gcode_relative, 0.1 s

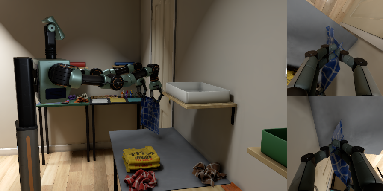R 740 -116 1053, 20 6 -98, -95 25 -18, 0, tips 0 -10 144, 12 1 145, -12 1 147. L 741 96 1051, 20 -7 -98, 95 24 18, 0, tips 0 8 146, 12 -4 146, -12 -5 147. Base. Camera -183 -1638 1413, 46 87 -18, 88 -47 1

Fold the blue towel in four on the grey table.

G4 P0
